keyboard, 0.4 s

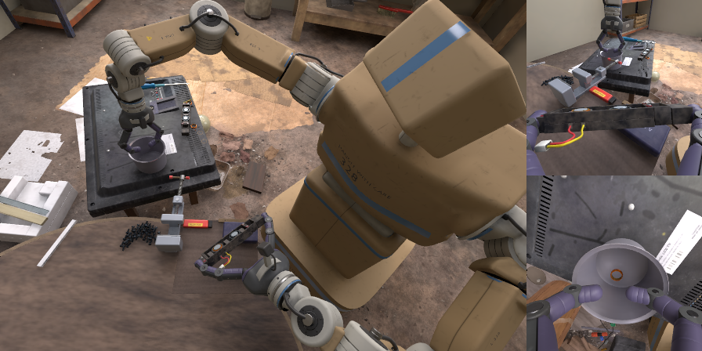R -285 646 518, 0 99 -16, 73 11 68, 24, tips 0 -21 130, 0 20 131. L 2 535 204, -59 41 70, 76 0 65, 126, tips 0 88 137, 0 -85 138. Camera 1121, 10 82 57, 99 -13 0

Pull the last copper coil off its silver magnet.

R> d15 r43 s25 k1 q1
